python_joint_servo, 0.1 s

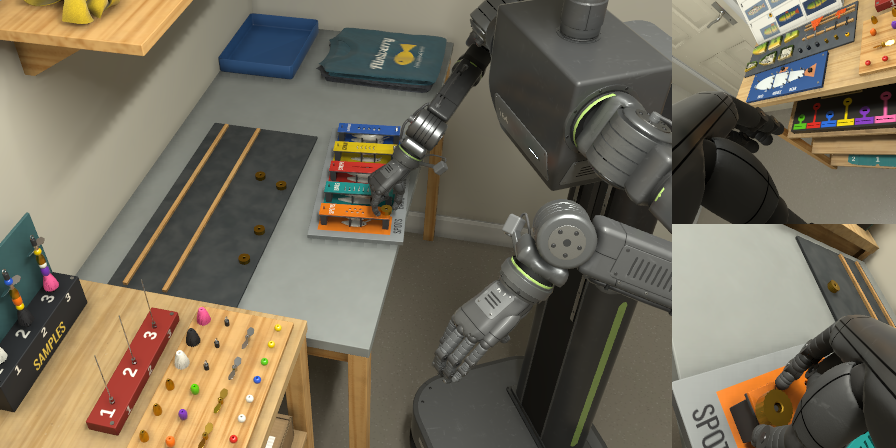R joints -41 51 -13 134 -1 -47 44, 274 -243 884, 1 -1 -100, 99 16 1, 19, tips 12 16 104, 13 59 105, 6 37 54, -8 34 49, -18 34 44. L joints 117 104 -102 136 -109 77 -137, 379 390 1194, 0 0 -100, -99 -17 0, 81, tips 13 10 103, 18 -89 104, 3 -90 105, -11 -90 102, -24 -88 86. Torso joints 861. Base. Camera 698 927 1963, -19 -72 -67, -96 27 -2
right.servo_j([-0.709, 0.883, -0.234, 2.332, -0.014, -0.825, 0.772])
right.gripper.move(0.019)
right.move_thumb(0.012, 0.016, 0.104)
right.move_index(0.013, 0.059, 0.105)
right.move_middle(0.006, 0.037, 0.054)
right.move_ring(-0.008, 0.034, 0.049)
right.move_little(-0.018, 0.034, 0.044)
left.servo_j([2.038, 1.815, -1.775, 2.372, -1.904, 1.345, -2.395])
left.gripper.move(0.081)
left.move_thumb(0.013, 0.010, 0.103)
left.move_index(0.018, -0.089, 0.104)
left.move_middle(0.003, -0.090, 0.105)
left.move_ring(-0.011, -0.090, 0.102)
left.move_little(-0.024, -0.088, 0.086)
torso.move(0.861)
base.move(0.000, 0.000, 0.000)

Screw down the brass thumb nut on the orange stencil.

right.servo_j([-0.467, 1.298, -0.508, 2.241, 0.380, -0.440, 0.401])
right.gripper.move(0.022)
right.move_thumb(0.013, 0.015, 0.104)
right.move_index(0.013, 0.062, 0.106)
right.move_middle(0.006, 0.036, 0.061)
right.move_ring(-0.008, 0.034, 0.055)
right.move_little(-0.018, 0.033, 0.047)
left.servo_j([2.038, 1.817, -1.776, 2.371, -1.904, 1.343, -2.397])
